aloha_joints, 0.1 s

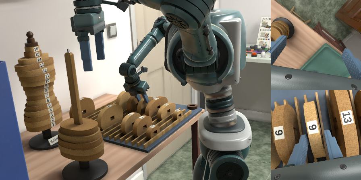R joints 91 63 -125 115 70 -90 -8, 317 -393 97, -21 -46 -86, -91 42 0, 33. L joints -2 120 32 114 -50 100 -143, 316 327 468, 0 0 -100, 0 100 0, 110. Torso joints 489. Base. Camera 64 1143 654, 18 -94 -31, -98 -16 -8
[-0.037, 2.102, 0.555, 1.987, -0.870, 1.753, -2.494, 1.00, 1.584, 1.104, -2.180, 2.012, 1.216, -1.562, -0.140, 0.30, 0.489, 0.000, 0.000, 0.000]

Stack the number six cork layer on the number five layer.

[-0.038, 2.102, 0.555, 1.987, -0.870, 1.753, -2.494, 1.00, 1.570, 1.103, -2.184, 2.003, 1.204, -1.548, -0.139, 0.30, 0.489, 0.000, 0.000, 0.000]
